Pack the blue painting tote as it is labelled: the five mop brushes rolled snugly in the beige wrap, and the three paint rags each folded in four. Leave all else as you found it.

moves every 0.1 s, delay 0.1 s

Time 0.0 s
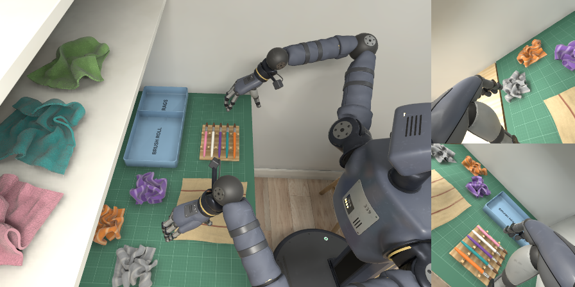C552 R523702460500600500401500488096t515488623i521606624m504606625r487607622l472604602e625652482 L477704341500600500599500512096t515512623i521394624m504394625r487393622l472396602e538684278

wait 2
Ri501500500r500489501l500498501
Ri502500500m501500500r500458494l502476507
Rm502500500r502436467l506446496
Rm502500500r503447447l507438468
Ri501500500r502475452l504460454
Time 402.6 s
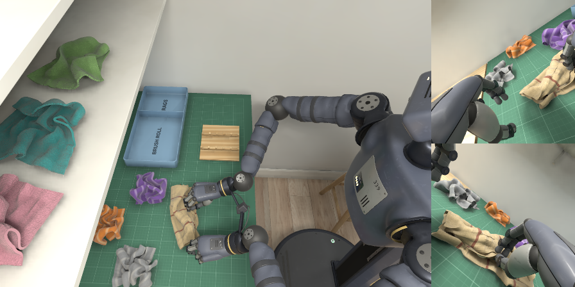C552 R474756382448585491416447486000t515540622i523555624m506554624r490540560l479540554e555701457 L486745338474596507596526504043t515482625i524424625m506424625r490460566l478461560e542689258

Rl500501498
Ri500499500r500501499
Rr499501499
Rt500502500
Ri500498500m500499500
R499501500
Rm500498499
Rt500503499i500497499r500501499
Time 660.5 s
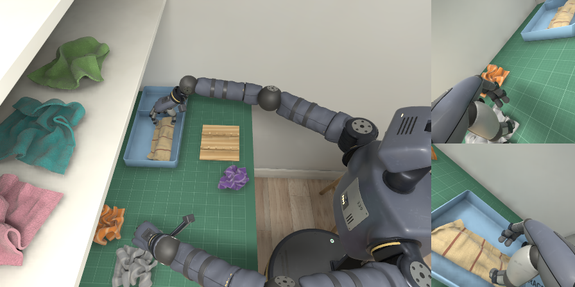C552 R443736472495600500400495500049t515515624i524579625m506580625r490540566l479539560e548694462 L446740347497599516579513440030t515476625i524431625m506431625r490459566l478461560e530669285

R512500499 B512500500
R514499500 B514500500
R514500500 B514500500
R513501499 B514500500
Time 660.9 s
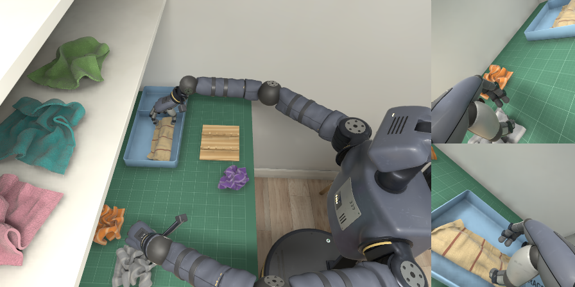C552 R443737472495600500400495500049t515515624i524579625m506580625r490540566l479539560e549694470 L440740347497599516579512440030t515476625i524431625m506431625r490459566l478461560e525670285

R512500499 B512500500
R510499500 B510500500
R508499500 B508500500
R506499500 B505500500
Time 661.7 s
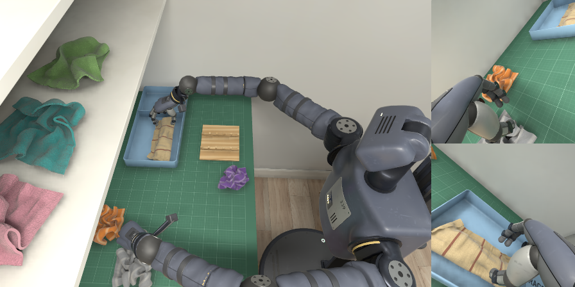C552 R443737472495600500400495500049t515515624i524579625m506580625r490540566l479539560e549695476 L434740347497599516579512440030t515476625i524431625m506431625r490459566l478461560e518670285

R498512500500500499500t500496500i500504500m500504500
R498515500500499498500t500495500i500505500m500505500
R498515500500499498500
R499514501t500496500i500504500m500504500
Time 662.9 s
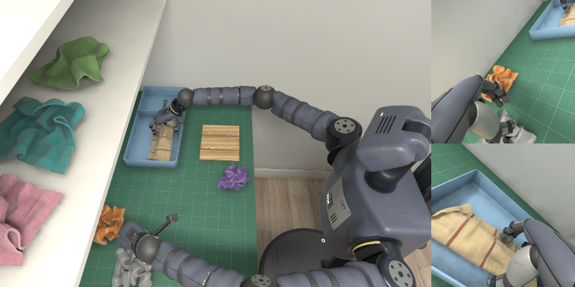C552 R441755473500600500400500499070t515504624i524589625m506589625r490540566l479539560e545702472 L434740347497599516579512440030t515476625i524431625m506431625r490459566l478461560e518669285

R500506500
R501505500
R501504500
hold
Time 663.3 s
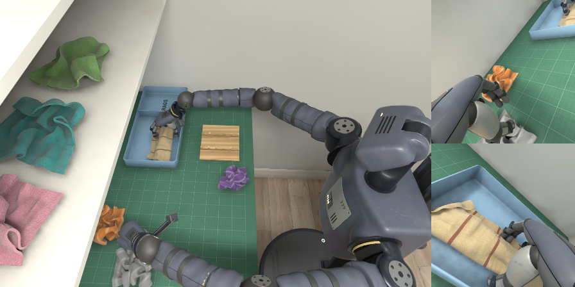C552 R441758472500600500400500499070t515504624i524590625m506589625r490540566l479539560e545704472 L434740347497599516579512440030t515476625i524431625m506431625r490459566l478461560e518669285

R500501500
R500500500
hold
hold
hold
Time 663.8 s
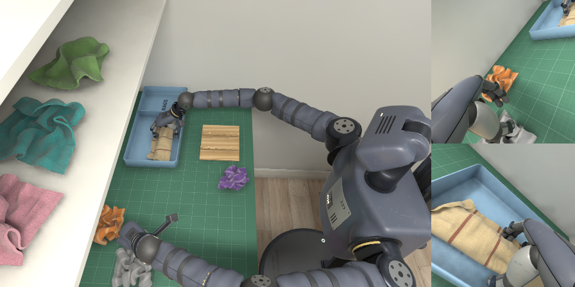C552 R441758473500600500400500499070t515504624i524589625m506589625r490540566l479539560e545704472 L434740347497599516579512440030t515476625i524431625m506431625r490459566l478461560e518669285

hold
Rt500503500i500499500m500499500
R500500500t500508500i500497500m500497500r500500499l500500499
Rt500505500i500495500m500495500r501500500l500501500
Ri500498500m500499500
Rt500507500i499496500m500496500r500500499l500500499
Rt500501500i500499500m500499500r499500500l501500500
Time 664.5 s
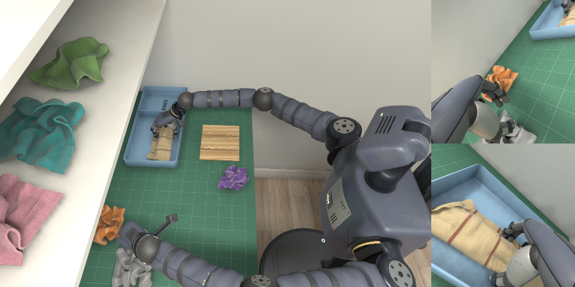C552 R441759473499600500400499499061t515510624i524586625m506586625r491540566l479539559e545704472 L434740347497599516579512440030t515476625i524431625m506431625r490459566l478461560e518669285

Rt500505500i500497500m500497500r500500499l500500499
Rt500499500i500497500m500497500r500500501l500500501
Rt500505500
Rt501510499i500495500m500495499r500501498l500500498
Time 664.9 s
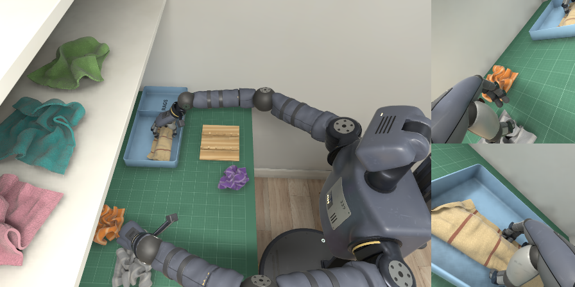C552 R441759473499600500400499499054t515514624i524583625m506582625r490540565l478539559e545704472 L434740347497599516579512440030t515476625i524431625m506431625r490459566l478461560e518669285

Rt501515498i500493499m500493498r500500497l501500497
Rt501514498i500492500m500493499
Rt501513498i499492499m500493499r500500497l501501497
R501502500m500493499r500500497
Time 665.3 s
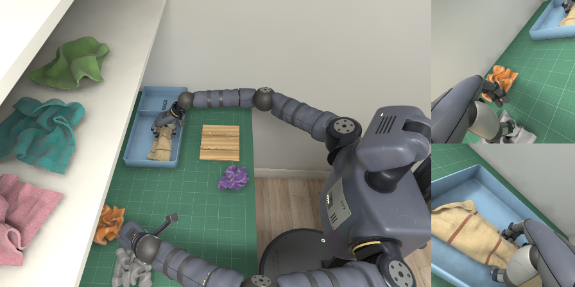C552 R441758473499600500400499499046t515519624i524580625m506579625r490540563l479539557e545704472 L434740347497599516579512440030t515476625i524431625m506431625r490459566l478461560e518669285

Rt501513498i499492499m500493499l500500498
Rr500500497l500500498
Rt501514498l500500498
Rm500493499r500501497l500501498
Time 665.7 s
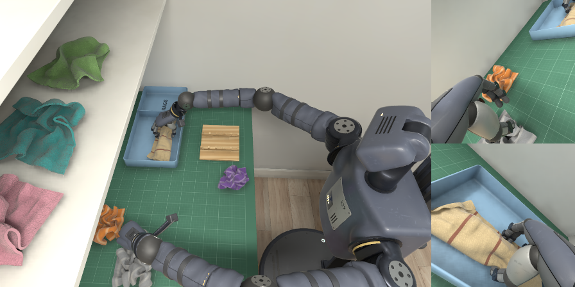C552 R441758472499600500400499499046t515518624i524579625m506579625r490540559l479540554e545704472 L434740347497599516579512440030t515476625i524431625m506431625r490459566l478461560e518669285

Rl500501498
hold
Rm500492499r499501499l500501499
Rl500501499
R500501500
R500500500r500501499
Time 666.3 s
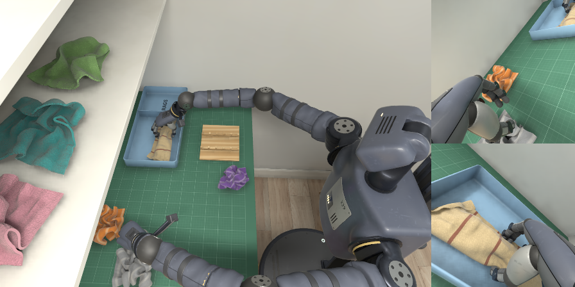C552 R441758472499600500400499499045t515519624i524579625m507579625r490541557l478542551e545704472 L434740347497599516579512440030t515476625i524431625m506431625r490459566l478461560e518669285

R500500500
R500499500r500502499
R500498500
R500498500
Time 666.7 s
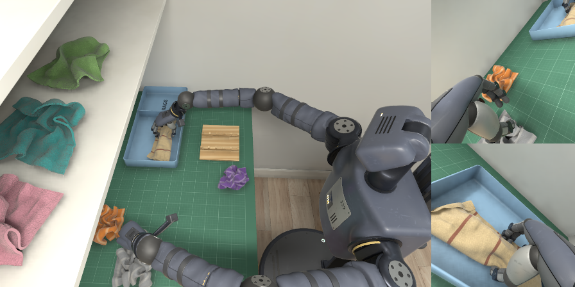C552 R441758473499600500400499499045t516519624i524579625m507578625r490542556l478542551e545704472 L434740347497599516579512440030t515476625i524431625m506431625r490459566l478461560e518670285

R500498500i500493500
R500498501t500513498i500493500m499493499
R500498501t500509498
R500499500t500505500i500497500r500499501l501499501
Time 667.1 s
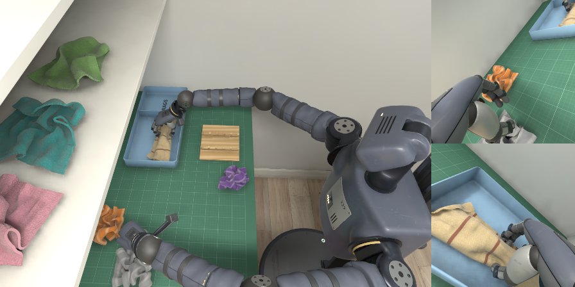C552 R441756473499600500400499499034t516525624i524574625m507574625r490543556l478542551e545703472 L434740347497599516579512440030t515476625i524431625m506431625r490459566l478461560e518669285

R499499500t500504499i500497499m500496499r500499502l501499502
Rt500505499i500496499m500496499
R500498500t500507498i500495499m500495499
R500497500t500507499m500496500r500500499l500500499
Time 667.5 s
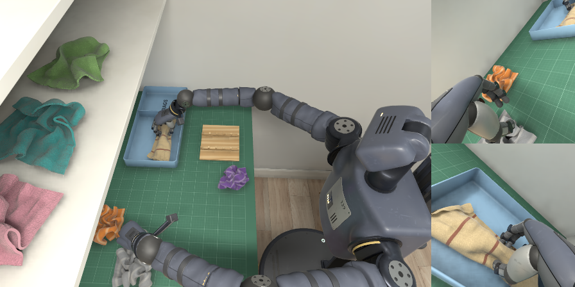C552 R441756473500600500400500499025t516530623i524570625m506570624r490542557l479541552e545703472 L434740347497599516579512440030t515476625i524431625m506431625r490459566l478461560e518669285

Rt500507499i499497500m500496500l500501499
R499497500i499497500m500497500r500501498
R499495500500500501500t500504499i500496500m500497500
R499493500t500504499m500497499
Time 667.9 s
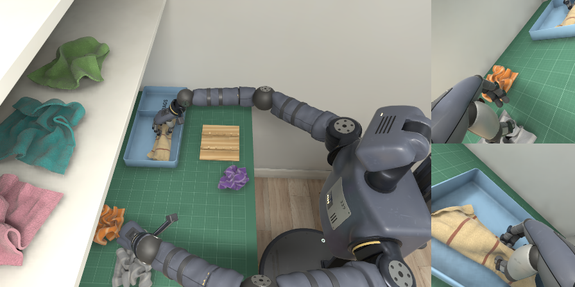C552 R441755473500600500400500499013t516537622i523566624m506565624r490542557l478542551e545702472 L434740347497599516579512440030t515476625i524431625m506431625r490459566l478461560e518669285

R500493500500500501500i500497499m500497499
R500494500t500503500i500497500m500497500
R499494500500500501500l500500499
R499494499t500502500i500498500m500498500
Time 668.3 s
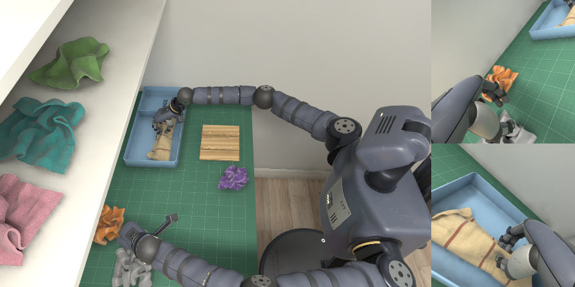C552 R441752473498600500400498499006t516541621i523562624m506562623r490543556l478542551e545702472 L434740347497599516579512440030t515476625i524431625m506431625r490459566l478461560e518669285

R500494499500500501500t500503499i500497499m500497499e501496502
R500495500e503494502
R500498500500500501500m500498500
Rt500501500
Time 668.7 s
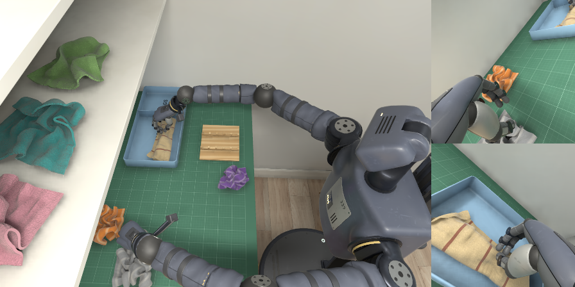C552 R440750473497600500400497499000t516544621i523559623m506559623r490543556l478542550e545700473 L434740347497599516579512440030t515476625i524431625m506431625r490459566l478461560e518669285

Rt499491504i501504502m500503503r500497507l501498507
Rt499494504i501501502m500499502r500497510l501497509
hold
Rt500502501i500496500m500496500
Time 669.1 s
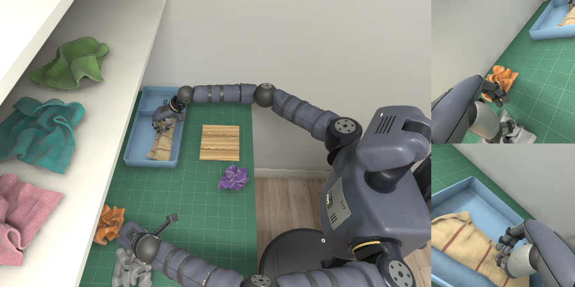C552 R440750473496600500400496499007t515539623i524561625m506560625r490540561l479540556e546700473 L434740347497599516579512440030t515476625i524431625m506431625r490459566l478461560e518670285

Rt500504500i500495500m500495500
Rt500501500i500498500m500499500
R500499500t500497500
R501498500500499499500i499500500
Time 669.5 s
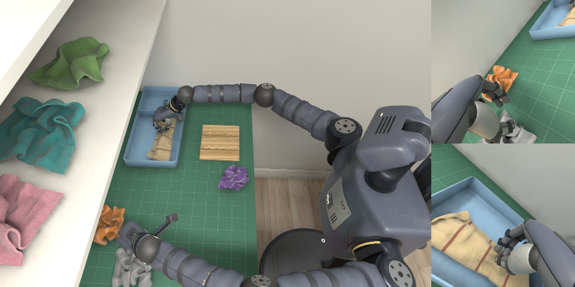C552 R440750473496600500400496499000t515541624i524556625m506555625r490540566l479539559e546700473 L434740347497599516579512440030t515476625i524431625m506431625r490459566l478461560e518669285

R501498500500499498500t500494500i500503500m500504500
R500498500t500497500i500501500m500502500
R500498499500500499500t500495500i500505500m500505500
R501498499500500498500t500498500i500502500m500502500
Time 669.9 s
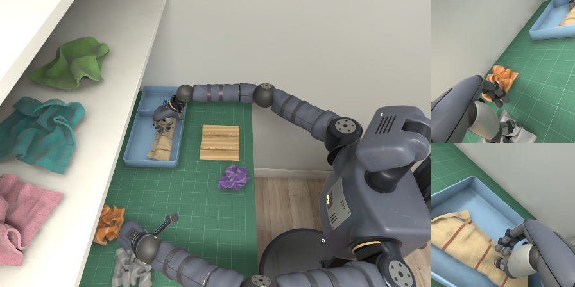C552 R441749473498600500400498498008t515535624i524558625m506558625r490540566l479539559e545699473 L434740347497599516579512440030t515476625i524431625m506431625r490459566l478461560e518669285

R501498500500500498500t500495500i500506500m500506500
R501498500500500498500t500498500i500502500m500502500
Rt500494500i500506500m500506500
R501498500500500499500t500498500i500501500m500501500
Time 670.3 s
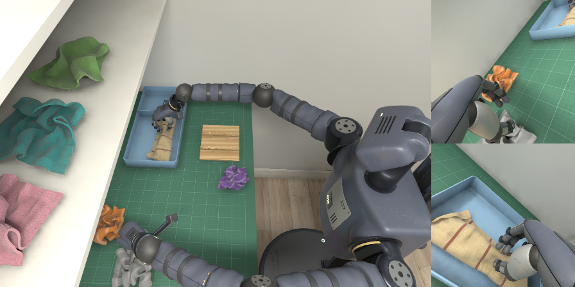C552 R441748473501600500400501498017t515531624i524563625m506563625r490540566l479539559e544699472 L434740347497599516579512440030t515476625i524431625m506431625r490459566l478461560e518669285

R501498500500500498500t500494500i500506500m500506500
Rt500498500i500501500m500501500
R500499500500500499500t500493500i500507500m500507500
R501498500500500498500t501498500i500501500m500501500
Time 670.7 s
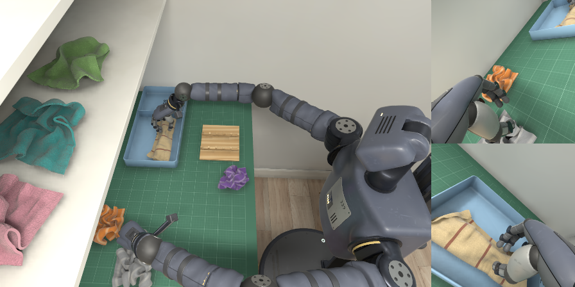C552 R441748473503600500400503498026t514527624i524567625m506567625r490540566l479539559e543698471 L434740347497599516579512440030t515476625i524431625m506431625r490459566l478461560e518669285

Rt501493500i500507500m500507500
R501498500500499499500t500499500i500501500m500501500
R501499500500499498500t500493500i500507500m500507500
R501498500500500498500t500499500i500501500m500501500
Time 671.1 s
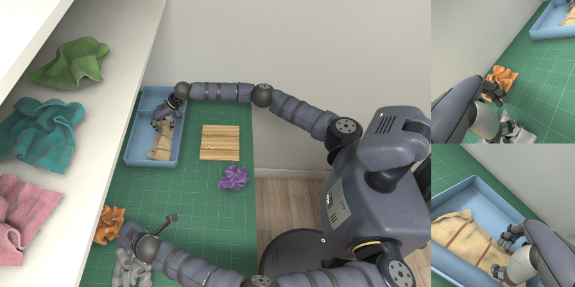C552 R442747473505600500400505498036t515521624i524572625m506572625r490540566l479539559e543698470 L434740347497599516579512440030t515476625i524431625m506431625r490459566l478461560e518670285

Rt500493500i500507500m500507500
R501498500500500499500t500499500i500501500m500501500
R501500500500500498500t500493500i500506500m500506500
R500504500500500497500t500499500i500501500m500501500
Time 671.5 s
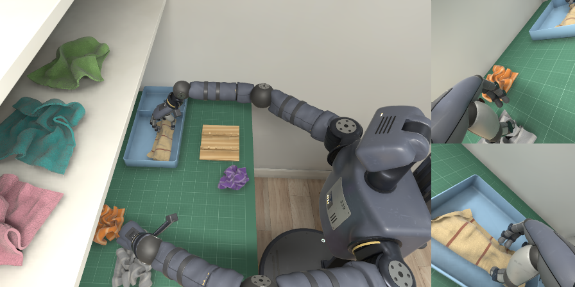C552 R442747473507600500400507498045t515517624i524577625m506577625r490540566l479539559e542697469 L434740347497599516579512440030t515476625i524431625m506431625r490459566l478461560e518670285

R499506500t500494500i500506500m500506500
R499506499500500498500t500499500i500501500m500501500
R500506500500501497500t500494500i500506500m500505500
R500506500t500499500i500501500m500501500
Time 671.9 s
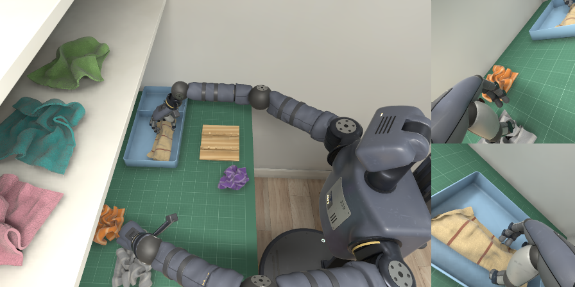C552 R442749473511599500401511498054t515513624i524581625m506581625r490540566l479539559e540698467 L434740347497599516579512440030t515476625i524431625m506431625r490459566l478461560e518669285

R500507500501500498500t500494500i500505500m500505500
R500507500501500497500t500499500i500501500m500501500
R500506499t500497500i500503500m500503500
R500506500500500499500i500501500
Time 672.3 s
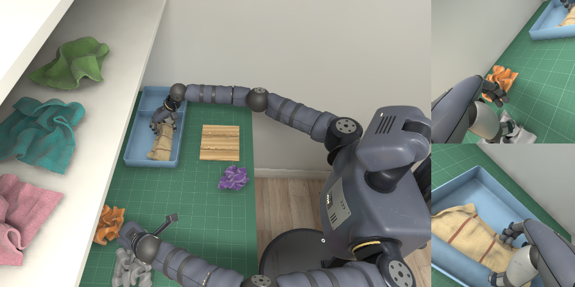C552 R442752473515599500401515498061t515509624i524585625m506585625r490540566l479539559e537698464 L434740347497599516579512440030t515476625i524431625m506431625r490459566l478461560e518669285

R500506501500501499500
R500506500m501500500
R501506499500500499500m500499500
R501506499
